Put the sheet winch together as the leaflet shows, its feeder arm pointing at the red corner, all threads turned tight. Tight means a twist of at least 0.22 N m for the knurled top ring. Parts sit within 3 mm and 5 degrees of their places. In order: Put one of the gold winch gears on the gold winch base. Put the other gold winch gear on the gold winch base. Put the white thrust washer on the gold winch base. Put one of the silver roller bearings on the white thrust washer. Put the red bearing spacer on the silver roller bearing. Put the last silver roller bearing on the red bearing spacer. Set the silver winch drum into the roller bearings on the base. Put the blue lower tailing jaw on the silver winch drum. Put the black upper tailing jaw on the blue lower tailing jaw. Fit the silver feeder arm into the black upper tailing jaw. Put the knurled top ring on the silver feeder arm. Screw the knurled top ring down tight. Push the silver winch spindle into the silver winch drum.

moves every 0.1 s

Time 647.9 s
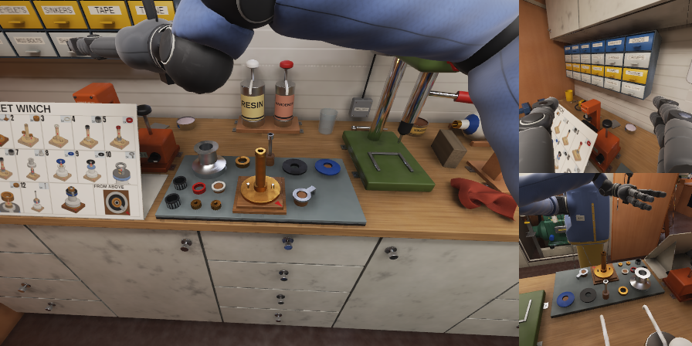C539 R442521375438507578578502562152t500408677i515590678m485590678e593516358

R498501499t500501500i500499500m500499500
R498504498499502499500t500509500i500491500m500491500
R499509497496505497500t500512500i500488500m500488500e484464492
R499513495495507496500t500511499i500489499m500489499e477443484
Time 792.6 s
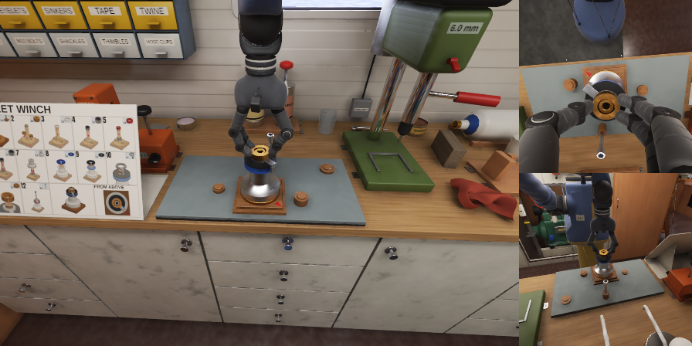C539 R500578374500600500402500518036t500469676i515528678m485528678e599470331

R498499498t500516495i500487496m500489497
Rt500504499i500497499m500497499
R498499498t500499500i500501500m500501500
Rt500498500i500502500m500502500
Rt500497500i500503500m500503500
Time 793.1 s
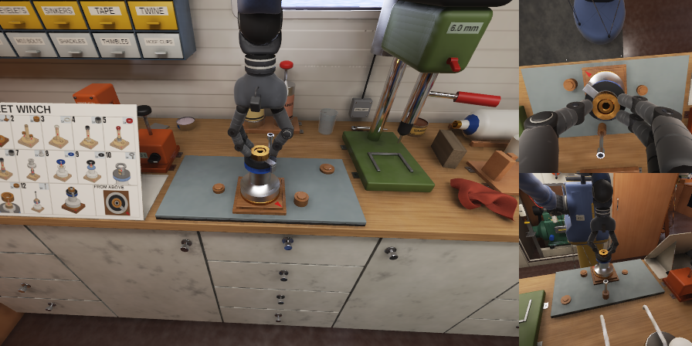C539 R500578373500600500402500518040t500467677i515530678m485529678e599469331

Rt500497500i500504500m500504500
R499499499t500497500e498495496
R499492500500498500500t500499500i500503500m500503500e495484488
R499484502500495500500t500505500i500495500m500495500e492477482
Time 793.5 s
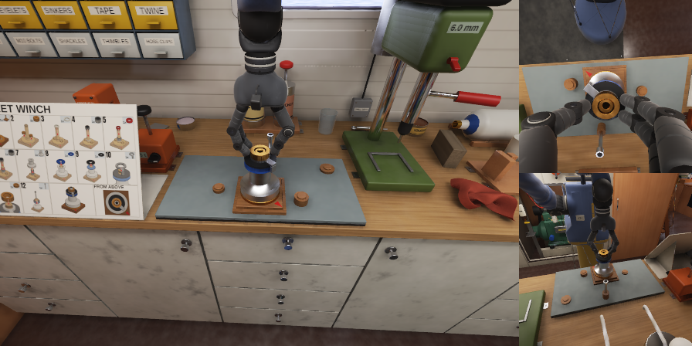C539 R500576373500600500401500516048t500463677i515534678m485534678e598466328

R501485510500488500500t500512500i500493500e492481486
R503491520500481500500i500494500m500494500e493490494
R505497530500475500500t500506500i500494500m500494500e491496499
R506501535500471500500i500498500m500498500e489498502
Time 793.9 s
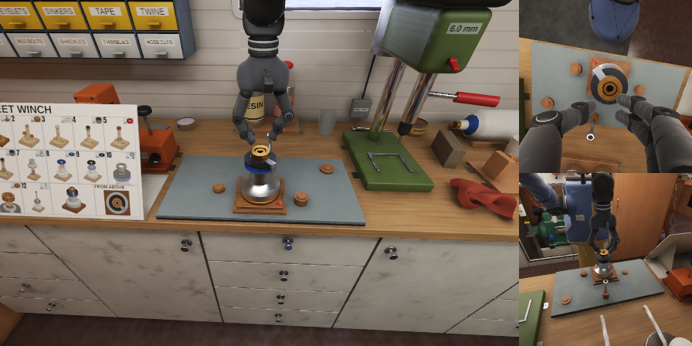C539 R501572380500600500400500494031t500474677i515528678m485528678e594461325

R506504535501469500500t500506498i500494499m500495499e487498503
R506507535501469500500t500501500i500497500m500497500e485499505
R505509535501469501500i500498500e483501506
R505511534500469501500
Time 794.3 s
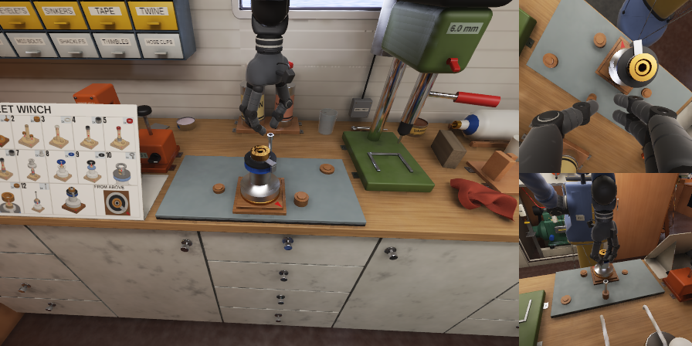C539 R504574398499600499417498444024t500477676i515523678m485523678e587460326

R506514533500470500500
R505516530501472500500
R503516521501477500500
R501514512501483500500
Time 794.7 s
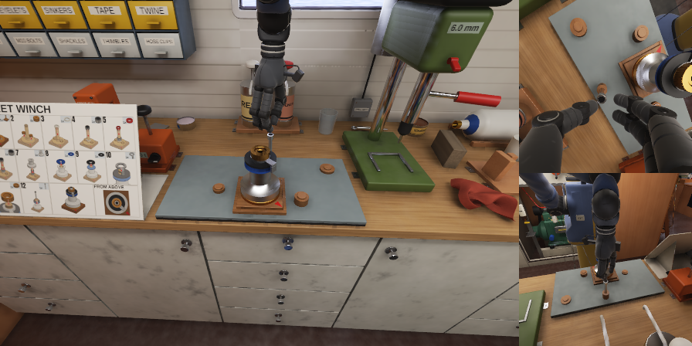C539 R507580411499600497444497417024t500476677i515523678m485523678e579462330

R500508505501491500500
hold
hold
hold
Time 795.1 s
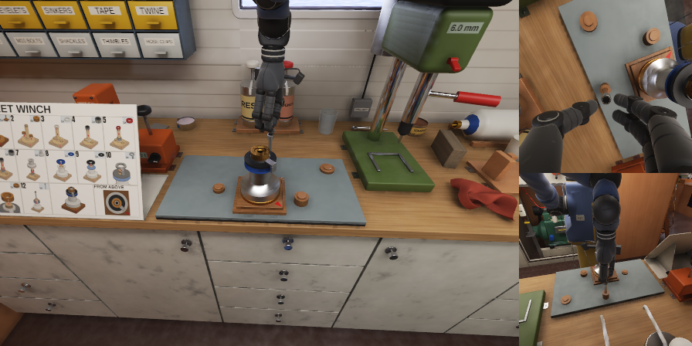C539 R507583413499600498455497411024t500476677i515523678m485523678e578463331

R499509499e499502502
R500517499t500505500i500496500m500495500
R500518499i500495500m500494500
R500515499t500506500i500495500m500494500
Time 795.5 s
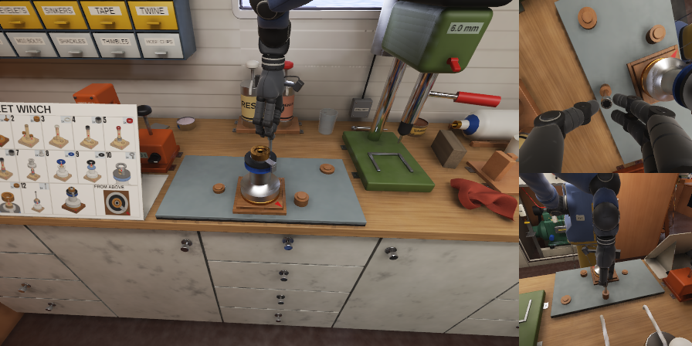C539 R508588413499600498455497411018t500479677i515520678m485520678e579465333

R500508499t500505500i500495500m500494500
Rt500505500i500495500m500494500
Rt500501500i500498500m500494500
Rt500503499i500498499m500498499
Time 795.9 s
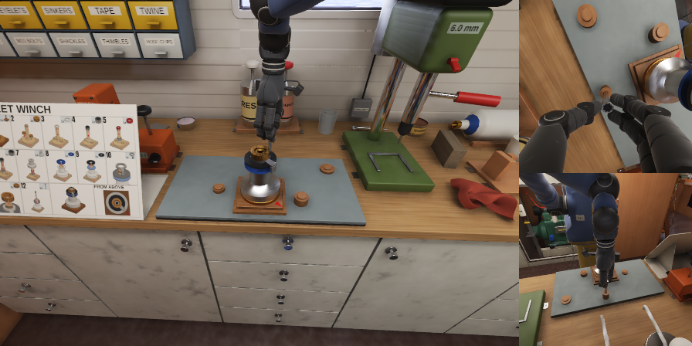C539 R508590413499600498454498411010t500483677i515517679m485514679e579466334

Rt500508496i500495497m500495497
Rt500513494i500492496m500493496
Ri500491497m500492497
Rm500492497
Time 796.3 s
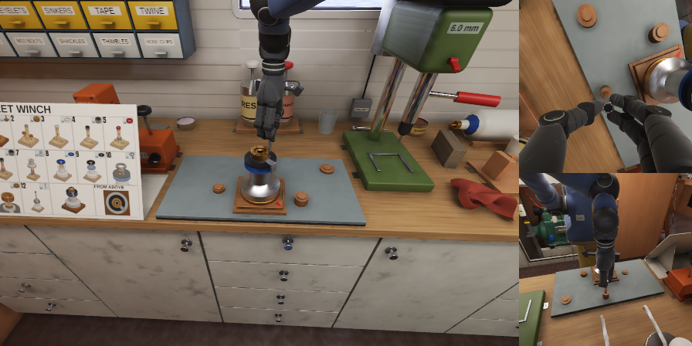C539 R508590413499600498454498411008t500484676i515516678m485514678e579466334

R498498499t500511496
R498487499
R499475498501499500500
R499466496501495500500
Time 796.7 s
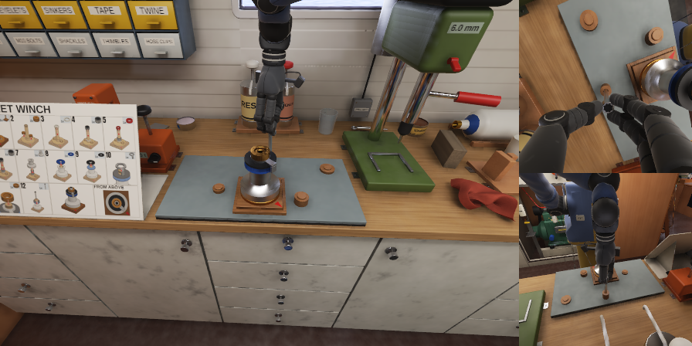C539 R508583412499600499456498410007t500485676i515516678m485514678e579463331

R497462492500489500500
R495462483500479499500e488472475
R494464473500471499500e488468468
R494465467499467499500e491468465
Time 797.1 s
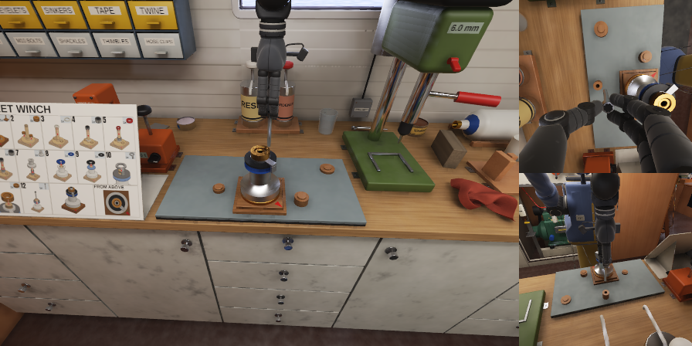C539 R506566404500600499490499401007t500485676i515516678m485514678e576451320

R494466465499466500500e495471466
R494468464499466500500e503479472
R493470463500467500500e506483474
R493473463499468500500e509487478
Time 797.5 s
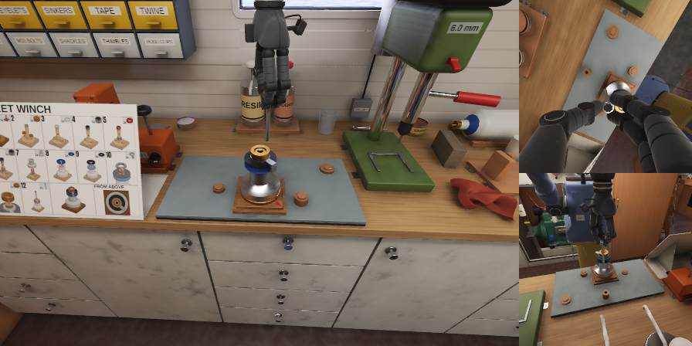C539 R504554390501600499535499406007t500485676i515516678m485514678e578440305

R493477464499470499500e506487479
R494488472499476499500e502489483
R495497480499484500500e501493489
R497502490499492500500
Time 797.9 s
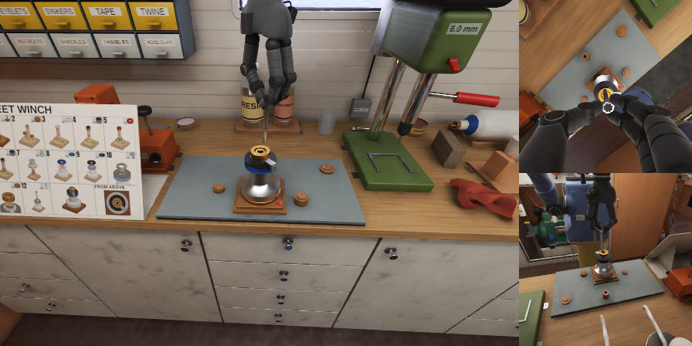C539 R502548378502600499568498426007t500485676i515516678m485514678e580436297

R499503497
hold
hold
hold
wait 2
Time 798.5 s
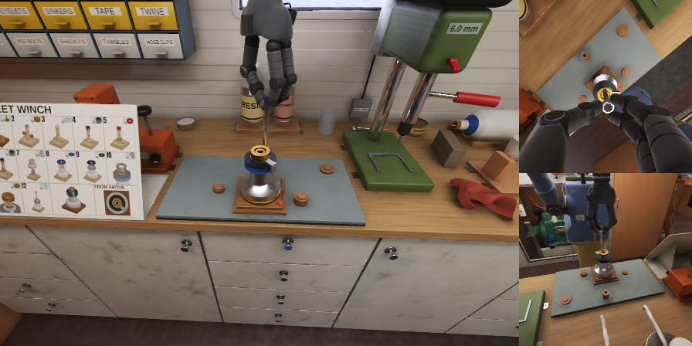C539 R502548377502600499568498427007t500485676i515516678m485514678e580436297

R498501498
R497502497
R496502496
R495502495
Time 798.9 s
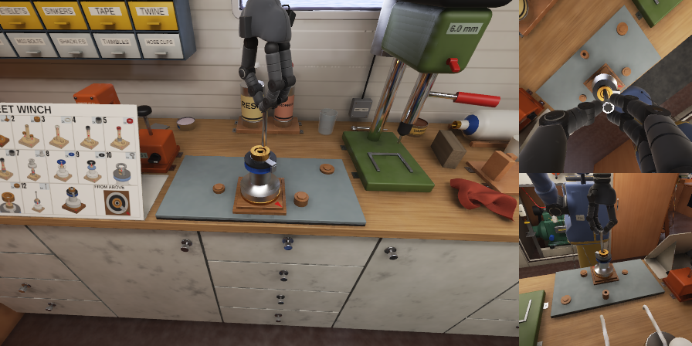C539 R502549376502600498568498427007t500485676i515516678m485514678e580436297

R495503495
R495503495
R496502495
R496502495
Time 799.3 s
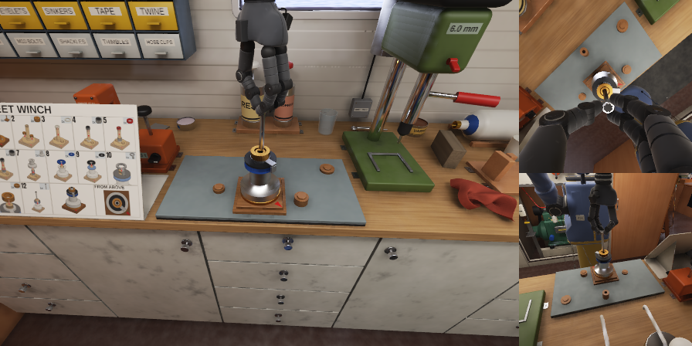C539 R500550374502600499568498427007t500485676i515516678m485514678e580436298

R497503497
R498504498
R498505499
R498505499
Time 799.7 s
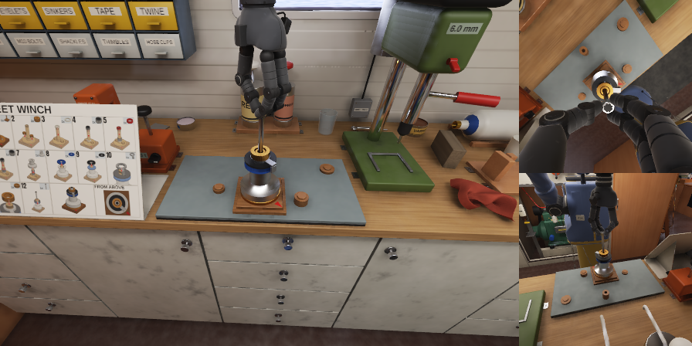C539 R500552374502600498568498427007t500485676i515516678m485514678e581437299

R499504499
R499504499
hold
hold
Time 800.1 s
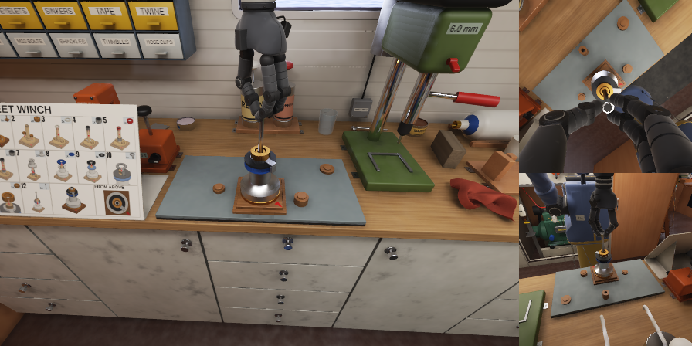C539 R500553374502600498568498427007t500485676i515516678m485514678e581437300

hold
R498510499
R498521499
R498527500i500490496
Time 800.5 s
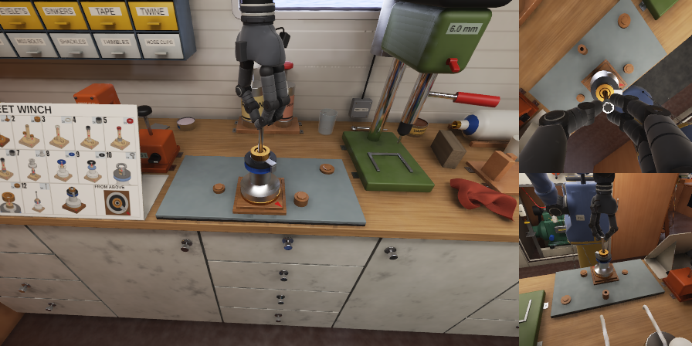C539 R500559374502600498568498427007t500485676i515516678m485514678e581439302

R497527501
R497528499e500510514
R498527499e499509513
R498523500e500509512
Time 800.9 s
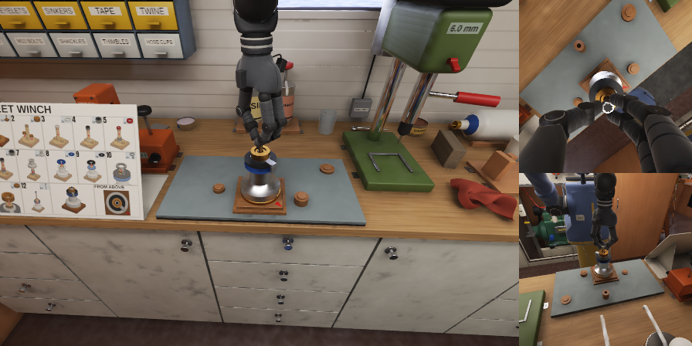C539 R499571374502600498568497427007t500485676i515516678m485513678e581443309

R498519500
R499511499
hold
hold
Rt500505498i500495499m500496499
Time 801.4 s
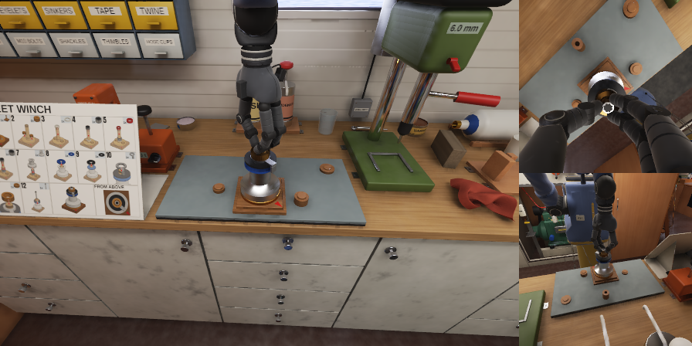C539 R499575375502600498568498427007t500485676i515516678m485514678e581445311

R499499500t500501500i500500501m500500501
Rt500499500i500501500m500502500
Rt500497499i500502499m500503499
Rt500496499i500503499m500503499
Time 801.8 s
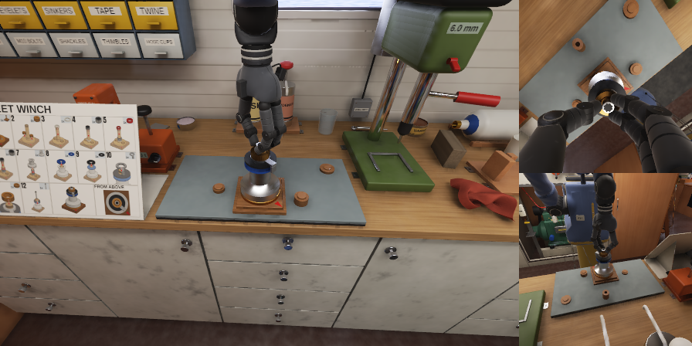C539 R499574375502600498568498427013t500482676i515518678m485517678e581445311

Rt500492500i500508500m500509500
R498499499500499500500t500485501i500516500m500517500
R498491498502496498500t500479500i500521500m500522500
R499484497505491496500i500515500
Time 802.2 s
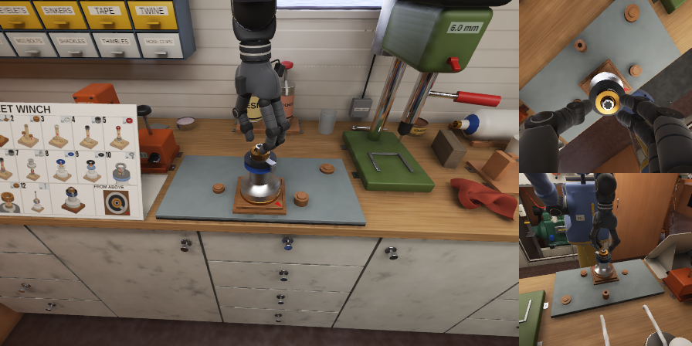C539 R499572374504600501571498430049t500464677i515536678m485535678e580444309

R499482495509482493500m500509500
R500484493513475491500t500497500e481478471
R500485492516472490500e496484476
R502485492517471492500e515493484
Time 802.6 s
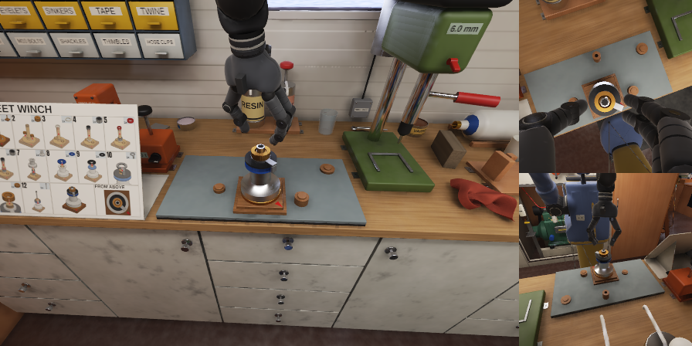C539 R500565373511597521590499456059t500458676i515540678m485540678e576435299

R503485492518471494500e525493480
R504486491519471496500e536498482
R503485490519471498500e551506488
R505486492519471501500e559510486
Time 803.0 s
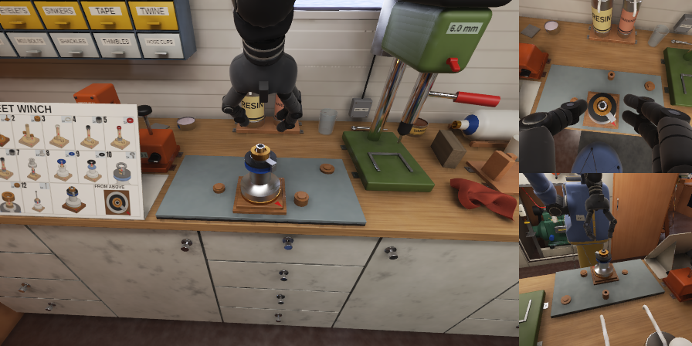C539 R501557370497585553600499506059t500458676i515540678m485540678e592435292

R505487493518472503500
R504488492516474504500
R503490494513478505500
R502492496510482505500
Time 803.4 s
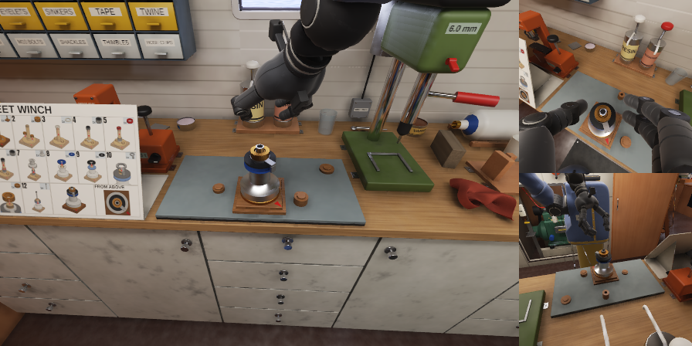C539 R503552368474571565592499538059t500458676i515540678m485540678e619443286

R500496498506489503500e538521496
R499499499503496502500e516509497
hold
hold
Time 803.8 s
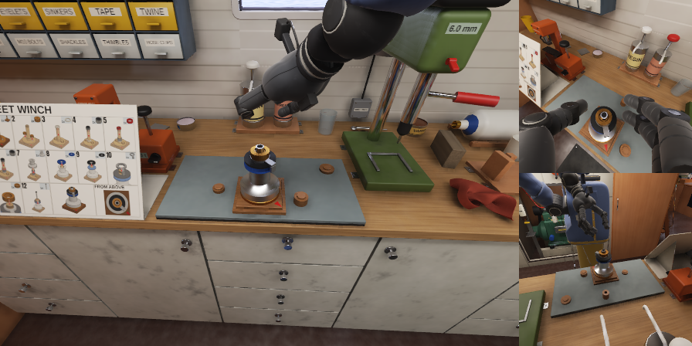C539 R503550368465566566588499547059t500458676i515540678m485540678e628448285

hold
hold
R499501499
R499502499
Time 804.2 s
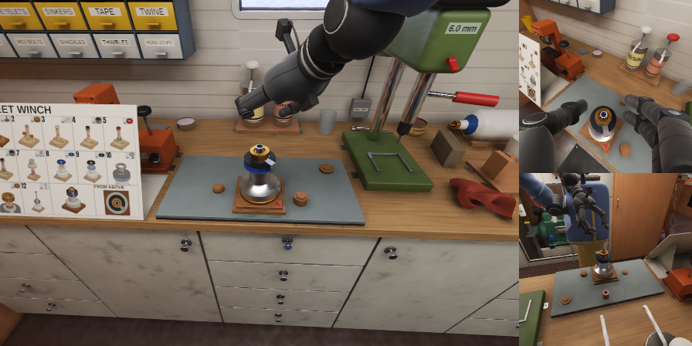C539 R503551368465566566588500547059t500458676i515540678m485540678e628449285

hold
hold
hold
hold
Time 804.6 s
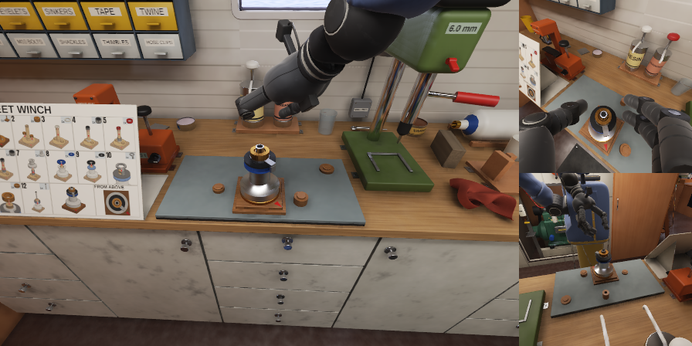C539 R503551368465566566588500547059t500458676i515540678m485540678e628449286

hold
hold
hold
hold
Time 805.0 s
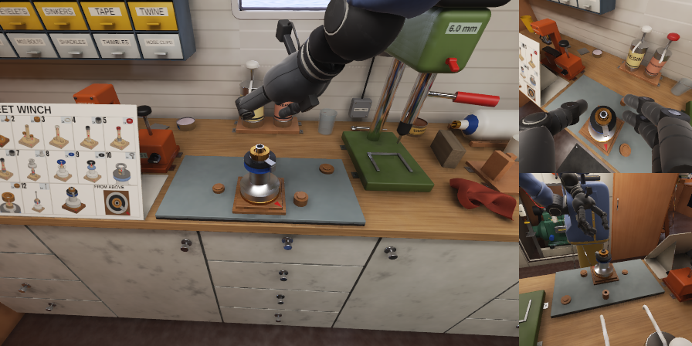C539 R503551368465566566588500547059t500458676i515540678m485540678e628449286

done
